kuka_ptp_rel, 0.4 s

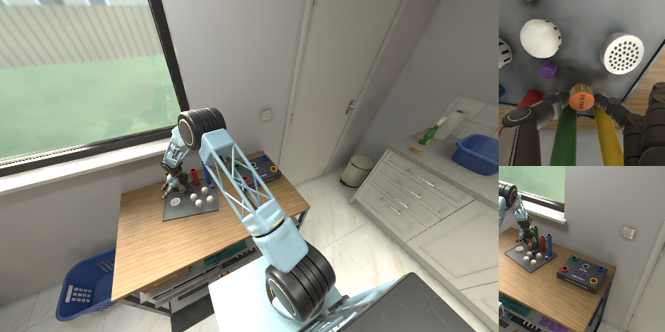R joints -12 56 11 85 -23 28 -54, 834 270 67, 21 5 -98, -1 100 5, 37, tips 0 -32 175, 30 115 165, 0 28 177, -30 115 165. Torso joints 583. Base. Camera 14 168 938, 65 -31 -69, -43 -90 0

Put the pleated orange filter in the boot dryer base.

PTP_REL {A1 2.00, A2 -8.46, A3 1.27, A4 8.03, A5 0.64, A6 0.56, A7 -0.40}
GRIP(21.6)
SET_thumb({thumb_x 0.0, thumb_y 1.3, thumb_z -0.3})
SET_index({index_x 0.0, index_y -10.3, index_z 5.9})
SET_ring({ring_x 0.0, ring_y -10.3, ring_z 5.9})
